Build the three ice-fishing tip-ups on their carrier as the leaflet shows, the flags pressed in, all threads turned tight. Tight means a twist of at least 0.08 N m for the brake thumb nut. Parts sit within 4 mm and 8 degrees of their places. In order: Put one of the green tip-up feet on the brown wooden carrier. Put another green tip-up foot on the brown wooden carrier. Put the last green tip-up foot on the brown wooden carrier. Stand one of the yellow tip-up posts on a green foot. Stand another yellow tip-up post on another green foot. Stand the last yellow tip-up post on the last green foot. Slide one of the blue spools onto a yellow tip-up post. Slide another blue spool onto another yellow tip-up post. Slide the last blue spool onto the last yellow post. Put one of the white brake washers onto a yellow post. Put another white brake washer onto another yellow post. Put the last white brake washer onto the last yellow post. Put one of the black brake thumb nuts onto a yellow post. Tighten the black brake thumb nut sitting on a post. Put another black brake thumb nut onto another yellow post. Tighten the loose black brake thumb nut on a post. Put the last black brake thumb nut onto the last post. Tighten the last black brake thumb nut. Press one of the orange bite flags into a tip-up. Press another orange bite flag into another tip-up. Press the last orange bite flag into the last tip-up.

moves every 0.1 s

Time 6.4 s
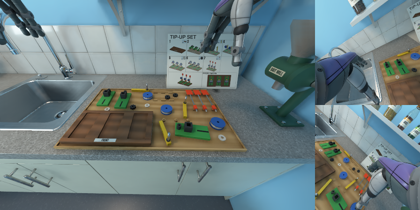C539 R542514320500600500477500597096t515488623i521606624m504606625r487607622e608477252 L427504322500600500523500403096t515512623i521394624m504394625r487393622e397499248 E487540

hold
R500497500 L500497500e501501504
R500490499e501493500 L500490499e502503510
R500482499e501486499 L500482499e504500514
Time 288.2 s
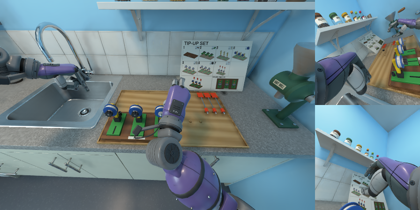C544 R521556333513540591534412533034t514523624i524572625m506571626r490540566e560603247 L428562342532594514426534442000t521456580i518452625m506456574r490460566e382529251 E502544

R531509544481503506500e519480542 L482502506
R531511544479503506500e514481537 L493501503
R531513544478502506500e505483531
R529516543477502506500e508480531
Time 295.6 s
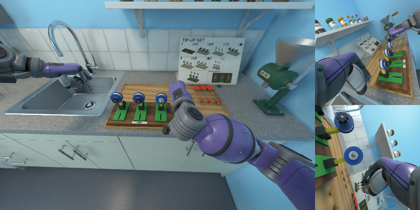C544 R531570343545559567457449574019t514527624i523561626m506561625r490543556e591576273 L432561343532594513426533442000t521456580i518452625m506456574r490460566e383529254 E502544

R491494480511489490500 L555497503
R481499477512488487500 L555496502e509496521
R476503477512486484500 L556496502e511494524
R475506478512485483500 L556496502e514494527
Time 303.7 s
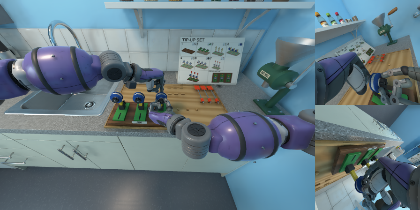C544 R509573333503497600416554505021t515528625i524564626m506564625r490540566e600550282 L509567346533593514426534442000t521456580i517452624m506456574r490460566e409526290 E502544

R500500501498501470500t501505499i499496499m500499499r500500498
R500500501499501494500t501508497i499496498m500498498r500500497
R500500501500500523500t500506498e515518484
R500500501501499545500t500507499i500495499m500497500r500500497
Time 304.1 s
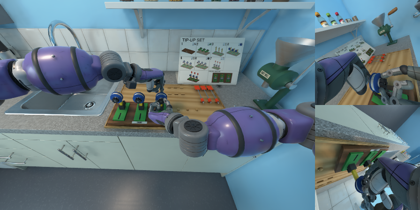C544 R509573334504497600413549505020t515529624i524564625m506564624r490540563e598547285 L509568346533593514426534442000t521456580i517452624m506456574r490460566e409526290 E502544

R500500500502499554500t500507499i500494499r500500497e522551458
R500500500503499555500t501508499
R500500501503498557500t502508498m500497499r500501497e500557458 Li500502499
R501501501503498556500e488551466
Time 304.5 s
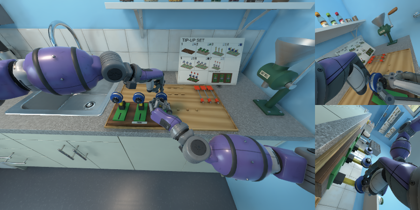C544 R509573334505498600405470504019t514529624i525563626m506563625r490541559e603569268 L509568346533593514426534442000t521456580i517452624m506456574r490460566e409526290 E502544

R500501500503498556500r500501497
R500501500503498557500e469539485 Li500501500
R500501501503499557500
R499500501503499558500r500501499
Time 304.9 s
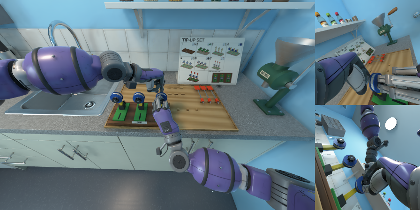C544 R509573334504498600459409500019t514529624i525563626m507563625r490542557e591586260 L509567346533594514426534442000t521456580i517452625m506456574r490460566e409526290 E502544

R499500500503499556500e451527497
R499500500503499556500t502506499i499496499
R499500500502499557500t501502500i500499500m500499500
R500500500502499554500t501500500i500501500m500501500r500499501
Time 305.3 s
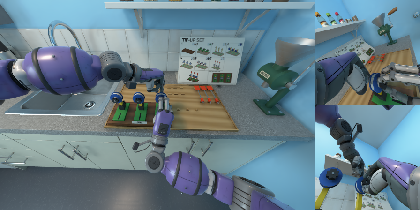C544 R509573333503498600538408497020t514528624i525563626m507563625r490543556e570597258 L509568346533594514426534442000t521456580i517452624m506456574r490460566e409526290 E502544

R500501500501500533500t500499500i500502500m500502500
R500501500500501514500t500499500i500503500m500503500
Rt500498500i500503500m500503500e498499503
R500500501t501496500i500506500m500504500r500500501
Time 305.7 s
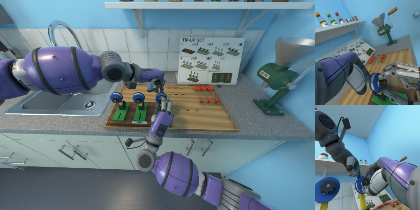C544 R509573333504498600557418496025t514526624i525566626m507567625r490542557e562599257 L509568346533593514426534442000t521456580i517452625m506456574r490460566e409526290 E502544

Rt501497500r500499504
Ri499503500m500502500r500499506
Rr500499506
Rr500500504
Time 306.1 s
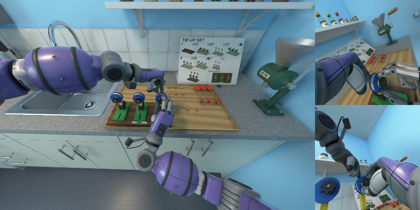C544 R509573333504498600557418496031t515524624i524570626m507569625r490540564e562599258 L509568346533593514426534442000t521456580i517452625m506456574r490460566e409526290 E502544

Ri500499500
R500500501500500490500r500500501
R500500501499500470500r500500501
R501501501498501456500
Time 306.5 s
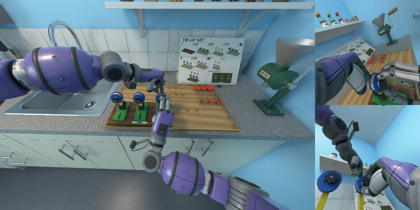C544 R509573334504498600531405497031t515524624i524570626m507569625r490540566e567598258 L509568346533593514426534442000t521456580i517452625m506456574r490460566e410526290 E502544

R501500500498501452500
R500500500498501450500e547479506
R500501501498500451500
R500500501498500451500
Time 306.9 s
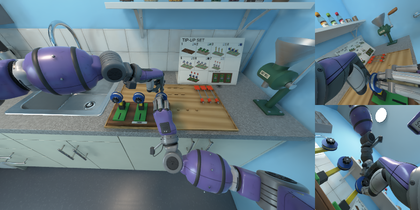C544 R509573334504498600460408500031t515524624i524570626m507569625r490541566e586590260 L509568346533593514426534442000t521456580i517452625m506456574r490460566e409526290 E502544

R500500501498500451500e537473504 Li500502499
R500500501498500451500
R501500501498501451500e528468510 Li500501499
R501499500499501451500 Li500501499
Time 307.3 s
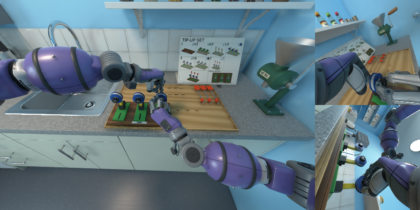C544 R509573334504498600409458503031t515524624i524570626m507569625r490541566e600578262 L509568346533594514426534442000t521456580i517454624m506456574r490460566e409526290 E502544

R500500500498500451500e515457527
R499501500497500451500t500505500i500493500m500495500 Li500500499
R500501501498501450500e497450539 Li500499500
R500501501498501449500t500505500m500495500
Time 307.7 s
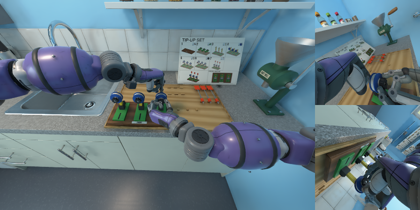C544 R509573333504497600404529505022t515527625i524564626m507565625r490541566e603559275 L509568346533594514426534442000t521456580i517454624m506456574r490460566e409526290 E502544

R500501501497501451500t500501500m500499500 Li500498500
R500500501497501461500t500505499i499496499m500499499r500500499
R500501501498501480500t501509498i499494498m500497499r500500497e486480516 Li499497500
R500501501499501508500t500506498m500498499 Li499497500
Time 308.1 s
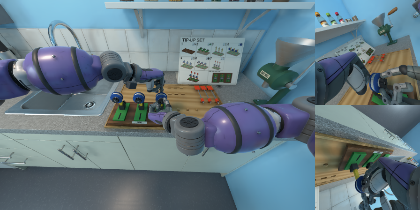C544 R509573334504498600425566504020t515529624i524563626m507564625r490541564e596545287 L509568346533594513426534442000t521456580i517453624m506456574r490460566e410526290 E502544

R500500501501500535500m500498500r500500497 Li499496501
R501500500502499552500t501506499r500500497e526548459 Li499495501
R501500500503498557500t501508498m500498499 Li499495501
R500500500503498556500i499495499m499497499r500501497e505556455 Li499494501
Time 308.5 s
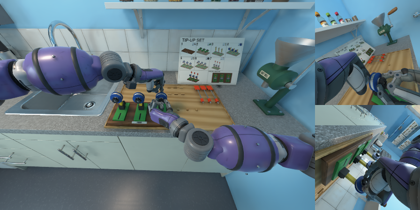C544 R509573334505499600401510505020t515528624i524563625m507563625r490541561e603562273 L509568346533594513426534442000t521456580i517452625m506456574r490460566e409526290 E502544

R500501500503498555500t501509498i499494499 Li499494501
R500501499503498554500t502509498r500501497e482549468 Li499494501
R500501499503499555500e473541479 Li499494501
R499501500503499557500r500501498 Li499494501
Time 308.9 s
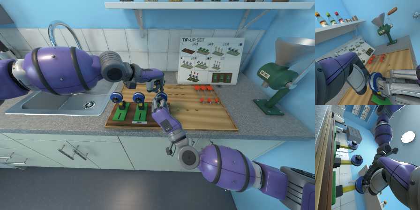C544 R509573334504499600431427502019t514529624i524563626m506563625r490542557e597582260 L509568346533594513426534442000t521456580i517451625m506456574r490460566e409526290 E502544

R499501500503499557500e458532493 Li499494501
R499501499503499557500 Li499494501
R499501499503499557500
R499501499503499556500t501505499i500497499m500498499 Li499493501
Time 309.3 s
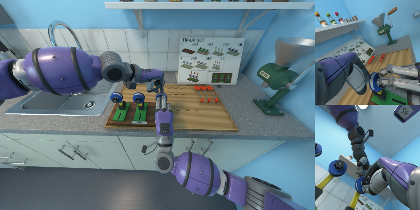C544 R509573334503498600508400498019t514529624i524563626m506563625r490543556e578595257 L509568346533594513426534442000t521456580i517451625m506456574r490460566e409526290 E502544

R499500500503499556500t500501500i500499500m500499500e447517496
R499500500502500546500t500499500i500501500m500501500
R500501499501500525500t501499500i500502500m500502500
Rt501498500i500503500m500502500 Li499493501
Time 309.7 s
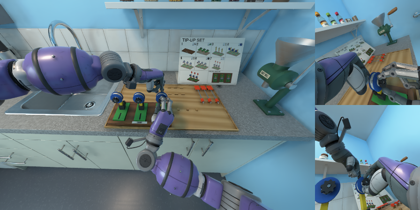C544 R509573333503497600557418496023t514527624i524565626m506566625r490543556e561600256 L509568346533594513426534442000t521456580i517449625m506456574r490460566e410526290 E502544

Rt500497500i500503500m500502500 Li499494501
R500500501t500496500i499506500m500504500r500499503 Li499494501
Rt501498500i499504499r500498506 Li499494501
Rr500498506
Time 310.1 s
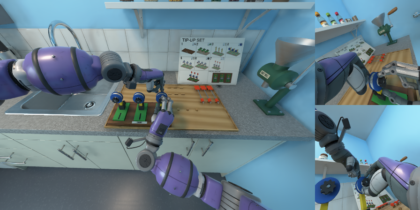C544 R509573333504497600557418496031t514524624i523570626m506570626r490541561e561600255 L509568346533594513426534442000t521456580i517449625m506456574r490460566e409526290 E502544

R500501502r500499505
Rr500500504 Li499495501
R500500501
hold
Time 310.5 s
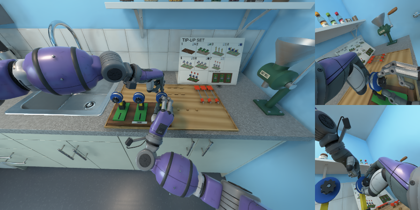C544 R509573334504497600557418496031t515524624i523570625m506570626r490540565e561600256 L509568346533594513426534442000t521456580i517449625m506456574r490460566e409526290 E502544

hold
R501500502500500501500 L500507501
R502500502500500498500 L500508501
R502500502499501480500
R501500501498501462500 Li499495501
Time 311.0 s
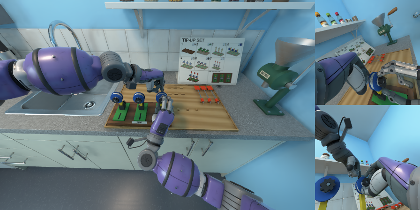C544 R509573334504497600547412496031t515524624i523570625m506570626r490541566e564599256 L509568346533593514426534442000t521456580i517449625m506456574r490460566e410526290 E502544

R501501501498501452500e546485506
R501501501498501451500 Li499496500
R501501501498501451500
R500500501498501452500e543477504
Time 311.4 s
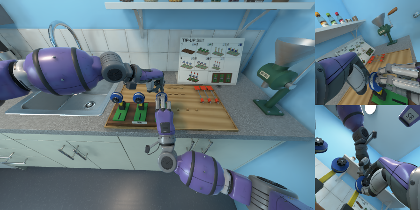C544 R509573334504498600487401499031t515524624i523570625m506570626r490541566e583593258 L509568346533593514426534442000t521456580i517450625m506456574r490460566e409527290 E502544

R500500501498501451500
R500501501498501452500
R501500501498501452500e531472507
R500499501498500452500
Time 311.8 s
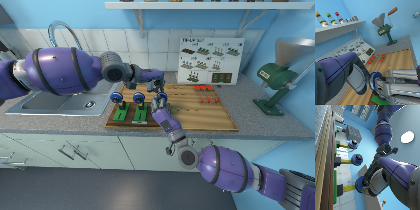C544 R509573334505498600419442503031t515524624i523570625m506570626r490541566e598582260 L509568346533593514426534442000t521456580i517450625m506456574r490460566e409527290 E502544

R500500501498500451500e521461523
R500500501499501450500t500503500i500498500m501497500
R500501501498501451500t500505500i500496500m501495500e504451537
R500501501497501450500i500496500m500495500
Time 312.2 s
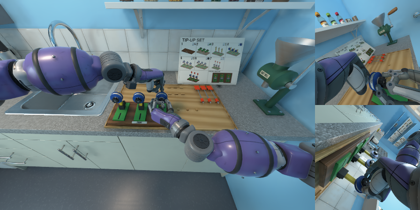C544 R509573334504496600401511504026t515526624i523568625m507567626r490541566e604563272 L509568346533593514426534442000t521456580i517450625m506456574r490460566e409526290 E502544

R501502501497502451500t500504500i500496500m500495500
R500501501498502454500t500499500i500496500e475457539
R500501501498501471500t500502499i501500500m500499499
R500501501498500493500t500507498i500499499m500498498r500500498
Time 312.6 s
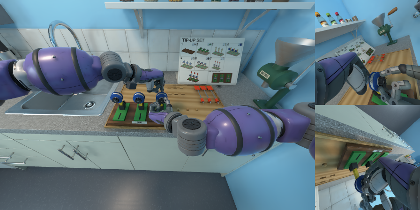C544 R509573334503496600425566505022t515527624i524565625m506563626r490541566e597547286 L509568346533593514426534442000t521456580i517449625m506456574r490460566e410526290 E502544

R501501501500500522500i500498499m500497498r500500497
R500500501501499545500
R501500501502499555500t501507499m500496499r500500497
R500500501502498556500t502507499r500500497e508555454 Li499495501
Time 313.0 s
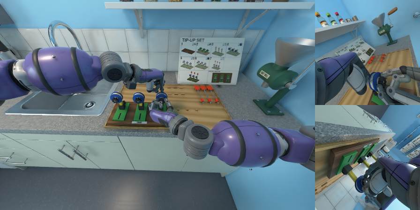C544 R509573334505497600404529505020t514529624i524564625m507563625r490541563e603562274 L509568346533593514426534442000t521456580i517450625m506456574r490460566e409526290 E502544

R500501501503498554500i499498500e496553457
R500501500503498552500t502508498i499497499r500501497
R500501500503498552500t501508498
R500502501503498554500
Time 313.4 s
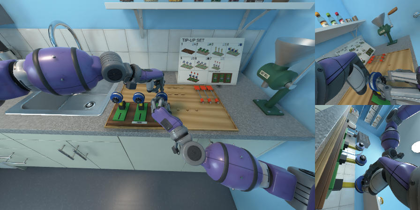C544 R509573334505498600417444503019t515529624i524564625m507563625r490542559e598583258 L509568346533593514426534442000t521456580i517449625m506456574r490460566e409527290 E502544

R500501501503498554500r500501498
R499501500503499555500
R499501500503499556500
R499500500503499558500t502506499r500501499
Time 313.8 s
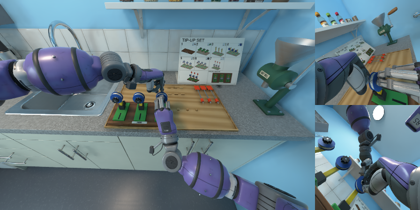C544 R509573334504498600472404499019t515530624i524564625m507563625r490542557e580596253 L509568346533593514426534442000t521456580i517450625m506456574r490460566e409526290 E502544

R500500500503499558500t501503500i500499500m500498500e446517498
R500500500502499556500t501500500i500501500m500501500r500500501
R500500500502499541500t500499500r500499501
R500501501501500518500i500502500m500502500
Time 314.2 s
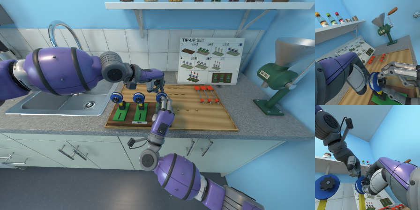C544 R509573334503498600554416496022t514528624i524565625m507564625r490543557e561601252 L509568346533593514426534442000t521456580i517449625m506456574r490460566e410527290 E502544

R500501501t500499500i500503500m500502500
Rt501498500i500503500m500503500
Ri500501500
Rt500498500m500503500r500499502
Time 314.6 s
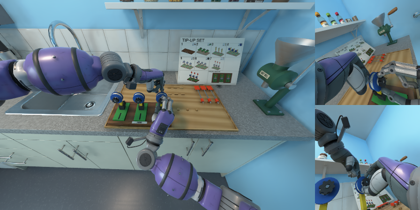C544 R509573334504498600557418496027t515526624i524568625m507568625r490542557e559601252 L509568346533593514426534442000t521456580i517449625m506456574r490460566e410527290 E502544

R501500501500500501500i500501501r500499505
Rt500499500r500499505
R500501501499500486500i500501500r500499505
R500501501499501466500i500501500r500499504 Li499496500
